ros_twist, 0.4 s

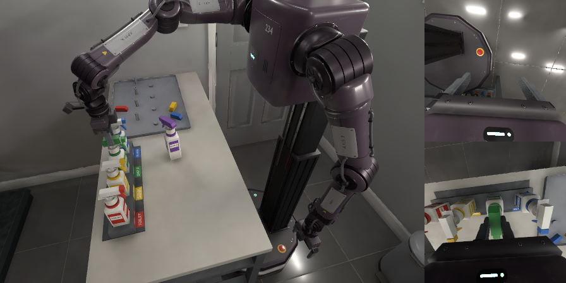R 633 -95 1055, -1 0 -100, -6 -100 0, 23. L -59 281 568, -1 0 -100, 0 100 0, 110. Base. Camera 453 595 1625, -20 -70 -69, -96 28 0

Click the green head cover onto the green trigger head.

right_twist: {linear: {x: -0.001, y: 0.000, z: -0.017}, angular: {x: 0.00, y: -0.01, z: 0.00}}
right_gripper: {position: 0.000}
left_twist: {linear: {x: 0.000, y: 0.000, z: 0.000}, angular: {x: 0.00, y: 0.00, z: 0.00}}
left_gripper: {position: 0.110}
cmd_vel: {linear: {x: 0.000, y: 0.000}, angular: {z: 0.000}}
